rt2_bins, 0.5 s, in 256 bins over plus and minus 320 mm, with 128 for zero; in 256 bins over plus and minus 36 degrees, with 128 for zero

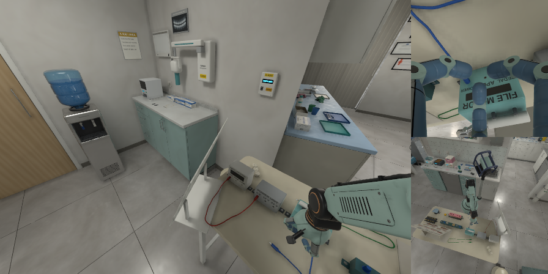R 326 -113 956, 15 -14 -98, 99 -2 16, 21, tips 0 -18 133, 16 9 133, -16 9 133. Base. Camera 64 217 1521, 85 7 -52, 8 -100 0

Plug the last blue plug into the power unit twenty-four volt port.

0 124 140 122 148 115 214 217 128 128 128 128 128 128 128 128 128 128 128 128
